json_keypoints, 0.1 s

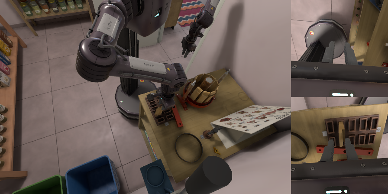R 393 -274 939, 0 1 -100, -87 50 0, 25. L 280 213 895, 0 0 -100, 86 -50 0, 22. Base. Camera 481 -614 1618, -25 42 -87, 79 61 6
{"right": {"points": [393.5, -274.9, 1058.7, 412.6, -285.5, 938.6, 373.8, -263.2, 938.8]}, "left": {"points": [279.8, 213.0, 1015.0, 297.8, 202.0, 895.0, 261.6, 223.2, 895.0]}, "base": [0.0, 0.0, 0.000]}

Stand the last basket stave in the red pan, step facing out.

{"right": {"points": [392.3, -273.3, 1048.1, 411.4, -283.8, 928.0, 372.6, -261.4, 928.2]}, "left": {"points": [279.6, 212.9, 1015.1, 297.6, 201.9, 895.1, 261.4, 223.1, 895.0]}}
